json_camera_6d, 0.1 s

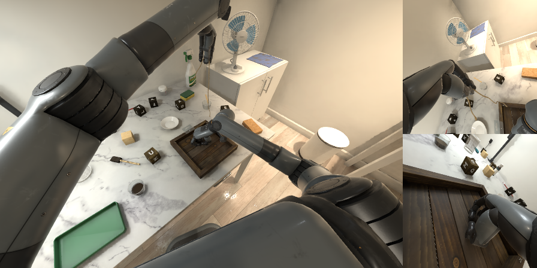R -4 59 730, -2 64 77, -100 -8 4, 0, tips 18 37 103, 25 56 104, 6 45 63, -14 43 56. L 25 -290 523, 0 65 76, -31 73 -62, 0, tips 15 -46 123, 24 -51 125, 6 -49 126, -13 -48 121. Base. Head -20 50. Camera 594, 0 -65 -76
{"right": {"position": [-0.004, 0.059, 0.730], "rotation": [-0.086, 0.763, -0.640, -0.996, -0.076, 0.043], "gripper": 0.000, "thumb": [0.018, 0.037, 0.103], "index": [0.025, 0.056, 0.104], "middle": [0.006, 0.045, 0.063], "ring": [-0.014, 0.043, 0.056]}, "left": {"position": [0.025, -0.290, 0.523], "rotation": [0.952, 0.234, -0.196, -0.305, 0.725, -0.617], "gripper": 0.000, "thumb": [0.015, -0.046, 0.123], "index": [0.024, -0.051, 0.125], "middle": [0.006, -0.049, 0.126], "ring": [-0.013, -0.048, 0.121]}, "base": [0.000, 0.000, 0.000], "head": [-0.351, 0.866]}

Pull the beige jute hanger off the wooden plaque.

{"right": {"position": [-0.001, 0.074, 0.743], "rotation": [-0.084, 0.756, -0.649, -0.996, -0.063, 0.055], "gripper": 0.000, "thumb": [0.018, 0.037, 0.105], "index": [0.025, 0.057, 0.107], "middle": [0.006, 0.045, 0.063], "ring": [-0.013, 0.043, 0.056]}, "left": {"position": [0.024, -0.291, 0.527], "rotation": [0.952, 0.233, -0.197, -0.305, 0.723, -0.620], "gripper": 0.000, "thumb": [0.022, -0.081, 0.102], "index": [0.022, -0.027, 0.113], "middle": [0.006, -0.035, 0.117], "ring": [-0.012, -0.048, 0.121]}, "base": [0.000, 0.000, 0.000], "head": [-0.351, 0.866]}
